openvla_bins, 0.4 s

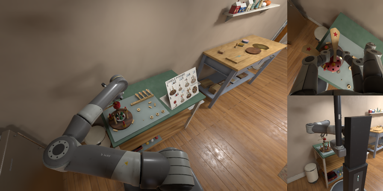R -245 31 900, -38 35 85, 50 -70 51, 4, tips 0 -15 176, 30 102 174, 0 12 178, -30 95 177. Base. Camera 954, 0 -68 -73

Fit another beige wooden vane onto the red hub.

127 129 128 129 129 127 0 128 128 128 128 128 128 128 128 128 128 128 128 128 128 128
